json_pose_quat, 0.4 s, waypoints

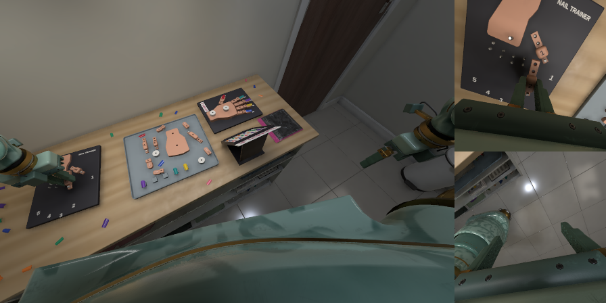R 236 -522 132, 0 0 -100, 0 -100 0, 110. L 408 478 61, 0 1 -100, 32 -95 0, 17. Base. Camera 133 -13 548, 48 -10 -87, -21 -98 0
{"right": {"position": [0.236, -0.522, 0.132], "rotation": [0.001, -1.000, 0.000, 0.000], "gripper": 0.110}, "left": {"position": [0.408, 0.478, 0.061], "rotation": [0.003, -0.987, -0.161, -0.001], "gripper": 0.017}, "base": [0.000, 0.000, 0.000]}

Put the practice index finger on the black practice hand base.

{"right": {"position": [0.236, -0.523, 0.132]}, "left": {"position": [0.398, 0.496, 0.052], "rotation": [0.003, -0.986, -0.164, 0.004], "gripper": 0.000}}
